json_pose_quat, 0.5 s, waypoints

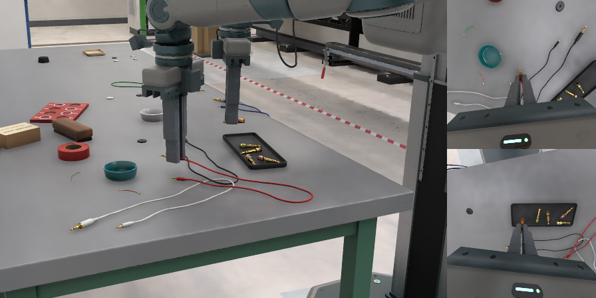R 527 3 56, 3 0 -100, 32 95 1, 5. L 693 114 33, -1 -1 -100, -80 -60 1, 7. Base. Camera 1053 1083 387, -40 -86 -32, -91 42 1
{"right": {"position": [0.527, 0.003, 0.056], "rotation": [0.013, 0.162, 0.987, 0.004], "gripper": 0.005}, "left": {"position": [0.693, 0.114, 0.033], "rotation": [0.007, 0.893, -0.449, -0.001], "gripper": 0.007}, "base": [0.000, 0.000, 0.000]}

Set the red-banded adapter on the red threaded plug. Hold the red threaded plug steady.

{"right": {"position": [0.628, 0.044, 0.121], "rotation": [0.251, 0.347, 0.898, 0.098], "gripper": 0.000}, "left": {"position": [0.672, 0.140, 0.082], "rotation": [0.213, 0.841, -0.497, -0.019], "gripper": 0.000}}
